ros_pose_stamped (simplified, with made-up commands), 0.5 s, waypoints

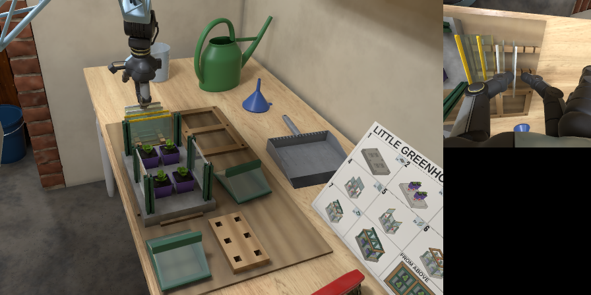R 551 524 139, -1 12 -99, -3 99 12, 13, tips 0 -19 176, 30 125 157, 0 17 178, -30 124 157. Base. Camera 339 -653 787, 33 75 -57, 93 -36 6
pose: {position: {x: 0.5506, y: 0.5238, z: 0.1387}, orientation: {x: 0.016, y: -0.998, z: -0.060, w: 0.002}}
gripper: {position: 0.0130}
thumb: {thumb_x: 0.0000, thumb_y: -0.0189, thumb_z: 0.1758}
index: {index_x: 0.0303, index_y: 0.1245, index_z: 0.1571}
middle: {middle_x: 0.0000, middle_y: 0.0174, middle_z: 0.1783}
ring: {ring_x: -0.0303, ring_y: 0.1244, ring_z: 0.1573}
base: {forward: 0.0000, left: 0.0000, turn_left: 0.000}

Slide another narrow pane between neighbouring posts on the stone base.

pose: {position: {x: 0.5507, y: 0.5288, z: 0.1302}, orientation: {x: 0.015, y: -0.998, z: -0.060, w: 0.001}}
gripper: {position: 0.0134}
thumb: {thumb_x: 0.0000, thumb_y: -0.0190, thumb_z: 0.1766}
middle: {middle_x: 0.0000, middle_y: 0.0171, middle_z: 0.1783}
ring: {ring_x: -0.0303, ring_y: 0.1248, ring_z: 0.1571}
base: {forward: -0.0001, left: 0.0000, turn_left: 0.000}
